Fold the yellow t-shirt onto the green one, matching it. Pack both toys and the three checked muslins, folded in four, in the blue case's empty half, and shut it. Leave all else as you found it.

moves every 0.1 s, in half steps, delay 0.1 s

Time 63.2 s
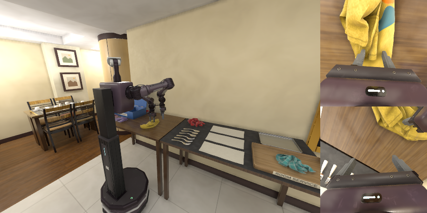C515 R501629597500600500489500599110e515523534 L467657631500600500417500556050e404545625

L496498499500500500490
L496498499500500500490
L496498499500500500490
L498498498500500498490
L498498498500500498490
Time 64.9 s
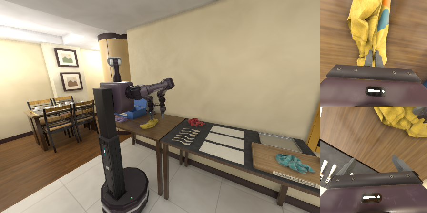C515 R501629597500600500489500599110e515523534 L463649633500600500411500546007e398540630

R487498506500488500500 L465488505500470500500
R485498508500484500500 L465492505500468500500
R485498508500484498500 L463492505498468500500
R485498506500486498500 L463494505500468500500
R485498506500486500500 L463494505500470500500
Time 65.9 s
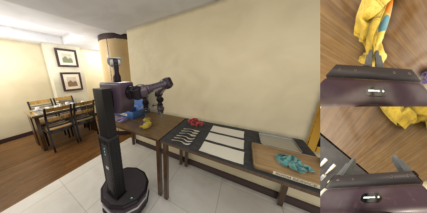C515 R494629602500600500463500593110e512522540 L445645637500600500401500489007e379540641

R485500506500484500500 L463494505500468500500
R483498508500480500500 L458500498500468500500
R481498509500476500500 L453506492500466500500
R480498511500474500500 L449510487500464500500
R480498511500472500500 L449510487500464500500
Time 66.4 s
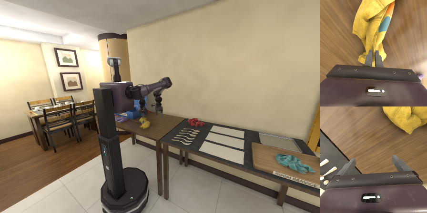C515 R490629605500600500446500584110e509521544 L434645637500600500409500458007e367542644

R481498509502472500500 L449510489500464500500
R481498509502474500500e485492520 L449510489500464500500
R481498509500474500500e483494524 L451510487500464500500
R481498509500474500500e489508519 L449510487500464500500
R479500509500474500500e494516515 L449510489500464500500
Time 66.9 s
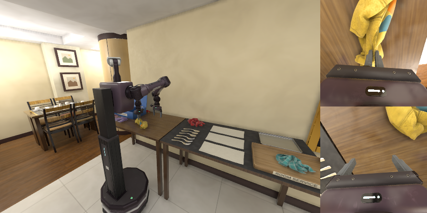C515 R485629608500600500426500567110e506520548 L420648634500600500429500429007e354545645

R483500510500476500500e492510515 L453508488500466500500
R489498505500486500500 L471504490500480502500
hold
L502498498500498500500
hold
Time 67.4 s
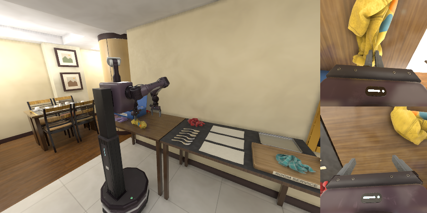C515 R481628610500600500417500556110e505521550 L412650632499600500444500417007e348546645

R500500498 L500498498500500500500
hold
hold
hold
L500514498
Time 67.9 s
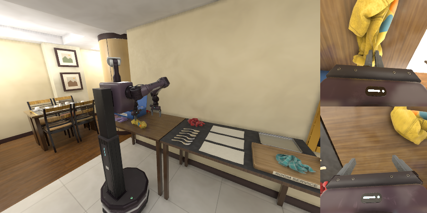C515 R482629610500600500417500556110e505521550 L412650632500600500445500417007e348546645

L500526498500500500540
L498518498500500500540
L498504498500500500540
L498500498500500500540
L498498498500500500540
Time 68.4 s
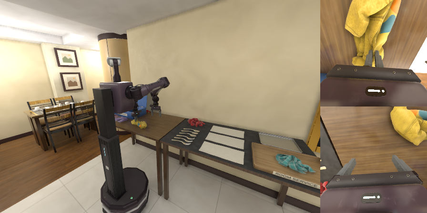C515 R482629610500600500417500556110e505521550 L412654632499600500444499417008e349548645

L498498498500498500535
hold
hold
L498494500500500498515
L492464503
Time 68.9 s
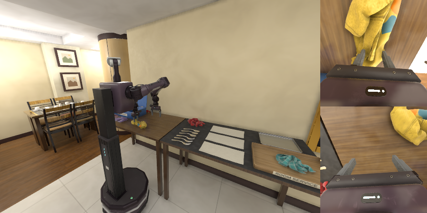C515 R482629610500600500417500556110e505521550 L412654632500600500445499417057e348548645

L485434508500500500516e478464501
L483422510e474456500
R494500501 L481424509500500500508
R469500522 L478440515
R443502545 L477458519500502502508
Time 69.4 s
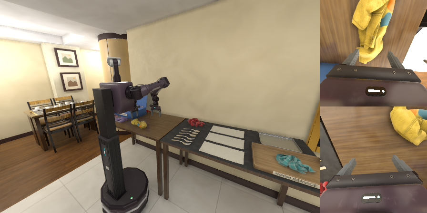C515 R480629611500600500417500556110e504522553 L407636635501600500445500417087e338539644

R432506555 L475466523
R429506559 L473468523500500500508e475478493
R430504557 L473466521e477474491
R430502553 L475464519500500500507e481472491
R432502551 L475464519e481470491
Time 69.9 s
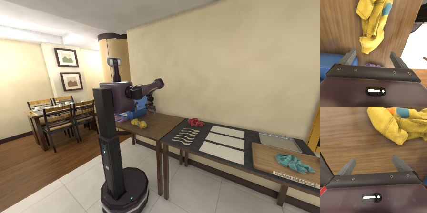C515 R461630627500600499417500556110e488527569 L400627642500600500444500417109e330532642

R439504550 L477468519e487470490
R461504531502498500500 L486482510
hold
L503496496
R503498494
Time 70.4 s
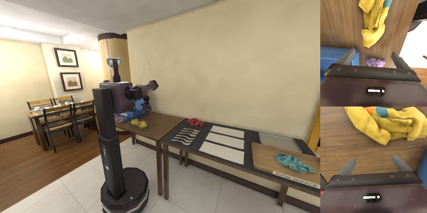C515 R451631637500600500417500555110e479529574 L396621646500600499444500417110e327528640

hold
hold
R476532511500500500477 L487490506
R455566522500500500460 L476480513
R444578527500500500460e426578528 L472476516e479486489
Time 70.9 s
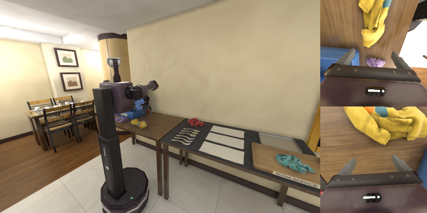C515 R447636638500600500417500555110e472535578 L395620647500600500444500417110e324528639

R448570525502500500460e427584518 L474478515e485482488
R468542512502500500474e453556508 L485484506e495486493
R492512499 Le500498500
hold
hold
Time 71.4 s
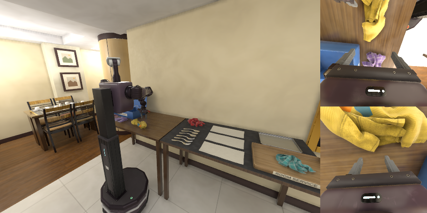C515 R439648643500600500417500555066e463546580 L390616650500600499444500417110e321525637

hold
hold
hold
hold
R503498494 L503498496
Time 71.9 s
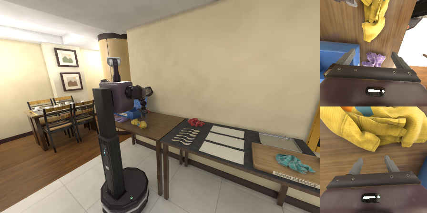C515 R439649643500600500417500555066e463546580 L390616650500600499444500417110e321526637

R505500493 L505496495
hold
hold
hold
R497512492
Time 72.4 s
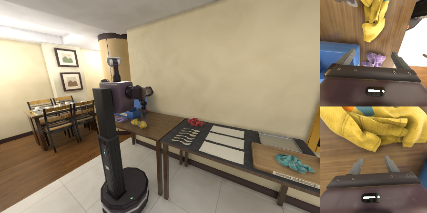C515 R439649643500600500417500555066e464546580 L391616649500600499444500417110e321525637

R494528487
R492534485
R494534485e490534499
R494534485e490538497
R494532485e488532496
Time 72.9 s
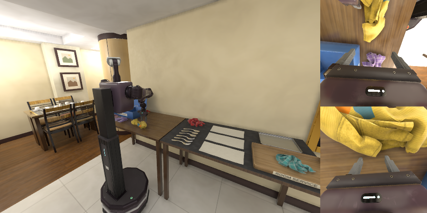C515 R437657640500600500417500555066e463553579 L391616649500600500444500417110e321526637

R497516490
R499504494
hold
R501498496500500500460
R501498496500500500460
R501498496500500500460
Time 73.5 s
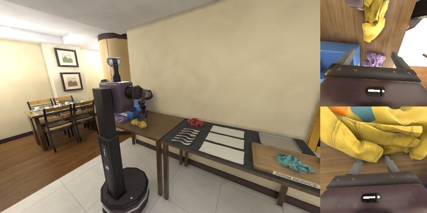C515 R437661639500600500417500555066e463555579 L391616649500600499444500417110e321525637

hold
R501498496500500500460
R501498496500500500490
R501498496500500500490
R501498496500500500490
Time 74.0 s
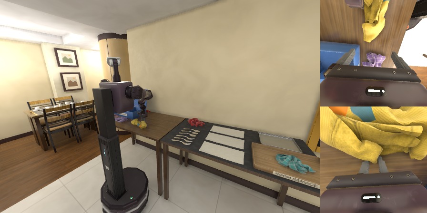C515 R437661639500600500417500555016e462555579 L391616649500600499444500417110e321525637

R501498496500500500492
R501498496500500500492
hold
R501498496502500500495
hold
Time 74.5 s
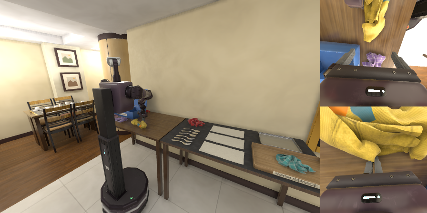C515 R437661639500600500417500555003e463555579 L391616649500600499444500417110e321525637

hold
hold
hold
R505480495
R511464493
R513460494
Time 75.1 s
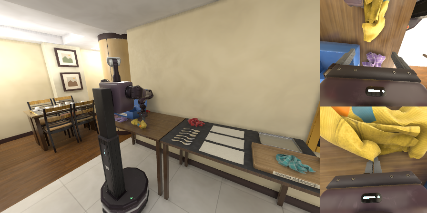C515 R438657639500600501417500555003e466553578 L390616649500600499444500417110e321525637

R513464492500502500500
R520466489498510500500
R528468486500518500500
R531470482500522500500
R531474482500522500500
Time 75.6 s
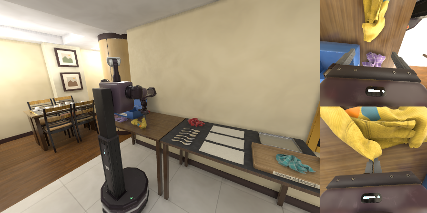C515 R444648636500600500424500565003e475547576 L391616649500600499444500417110e321526637

R520484489500514500500
hold
hold
hold
hold
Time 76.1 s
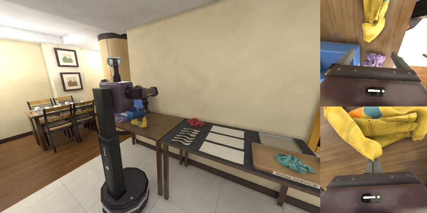C515 R446646635500600500428500569003e478546575 L390616649500600499444500417110e321526637

R501498496
R503498494500502500500 L503500496502500500493
R516496486500514500500 L511510491
R528494475500528500500 L518522484500500500485
R534492470500534500500 L525526481
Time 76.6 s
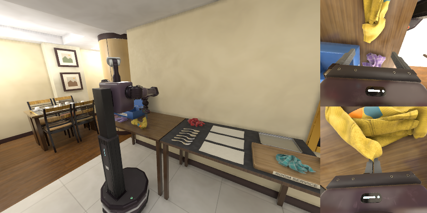C515 R449646633500600500436500576003e482547573 L392619648500600500444500417099e324526639

R536492471500534500500 L525526481500500500489
R536494473500534500500 L525526481
R532494472500534500500 L523526481500500500492
R532492472500534500500 L523526483e537500511
R532492472500534500500 L523524483500500500496e535502511
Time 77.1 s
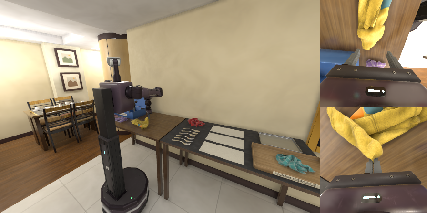C515 R458644626500600500464500593003e493548566 L399627644500600500444499417080e332528642

R528496470500532500500 L520520485
R520500468500532500500 L516518486502500500496
R516502468500532500500 L512516487
R515502466498532500500 L512514489500500500496
R517502466498532500500 L512516489
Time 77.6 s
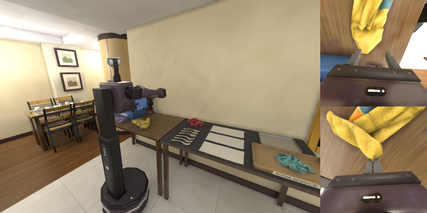C515 R464644617501600500495500600003e500549558 L404632641499600500444500417068e338530644

R516502468500532500500e522504475 L514516490500500500495
R518502468500532500500e522504473 L514516488
R518502468500532500500e520504474 L514516488500500498496
R517504466500532500500 L514516490
R515504466500532500500 L514516490500500500496
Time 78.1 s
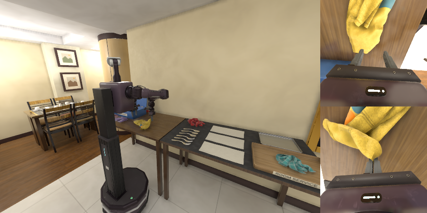C515 R469645609501600500526500597003e506551551 L407637638500600500445500417059e343532645

R516502468500532500500 L514514488
R518500470500532500500e517494476 L514514488500500500495
R516502468500532500500e518494474 L512516489
R514502470500528500500e513502478 L512516489
R509500479500518500500
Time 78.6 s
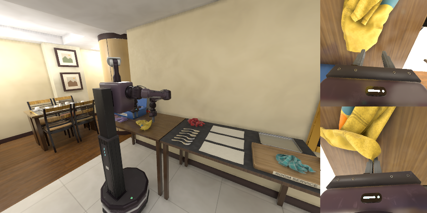C515 R474646601500600500553500585003e511551543 L411642636500600499444499417050e348535645

hold
hold
hold
L500500498
hold
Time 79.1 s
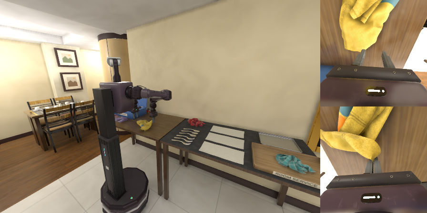C515 R474646600500600500556500583003e511551542 L411642636500600500444500417050e348535645

hold
R498500500
L498498498
hold
hold
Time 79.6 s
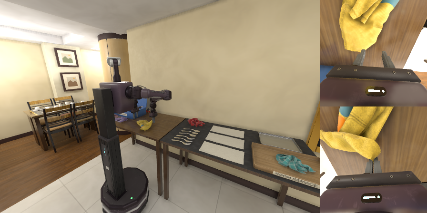C515 R474646600500600500555500583003e511551542 L411642635500600500444500417050e348535645

hold
L540498485502500500505
L582498475502500500510e589508500
L597498469500500500500e602504494
L589498470
L553498479
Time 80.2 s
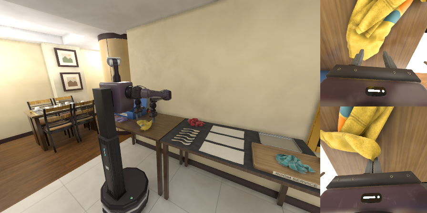C515 R474646600500600500555500583003e511551542 L428642631500600500445500417060e368536644

L515498490
hold
hold
hold
hold
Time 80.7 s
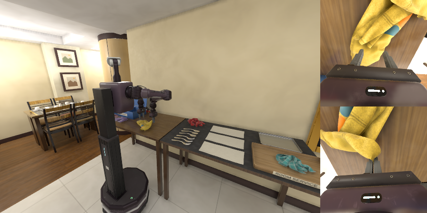C515 R474646600500600500555500583003e511551542 L433642629500600500445500417060e370537644

hold
hold
hold
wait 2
L498500500
L498500502
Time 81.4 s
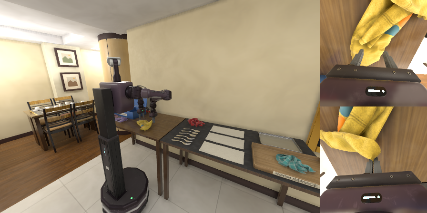C515 R474646600500600500555500583003e511551542 L433642629500600500445500417060e370537644

hold
hold
hold
R500472502e501470508 L488478511495500491517
R499446506e500446514 L477456523490500485534
R497436508e498442514 L472448528489500480500
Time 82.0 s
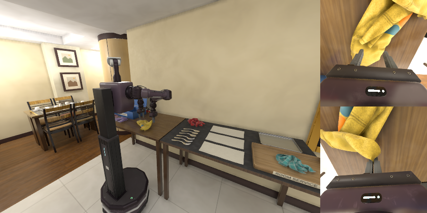C515 R474642601500600501555499583003e512545543 L431639631504600497445500417060e361535645

R497438506 L474450527487500480540
R499440506 L476450527486500482540
R501438506500500502500e491420509 L478452525488500482536
R503432508501500504500e492406501 L488466516490500485500
R501424510505500507500e500442484 L496478512492500487500
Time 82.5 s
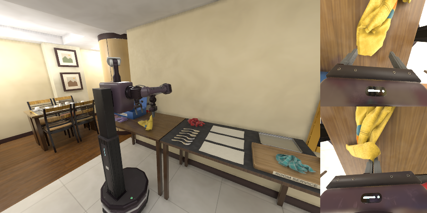C515 R474625603500600501555500583003e511527544 L425626639522597486445500417109e339532644

R499424508505500511500e505460476 L501486508492500487500
R501424508507500511500e499452478 L503486505492500487500
R501422508507500509500e499456476 L501488504491500489500
R499422508507500509500e501470476 L499486506491500489500
R499422510507500511500e501474478 L499486506492500487500
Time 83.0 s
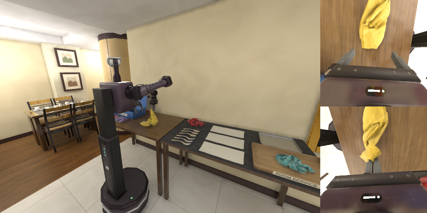C515 R474604606491599507555499583003e512516536 L425622641533592478444500417110e332533642

R499424508505500511500e497466479 L501486506492500487500
R499422508505502509500e491460481 L501486506492500487500
R499422508507502509500e493468481 L499486506492500487500
R499422510507500509500e494476485 L499486506491498489500
R501422510505500509500e490468486 L501486504493500489500
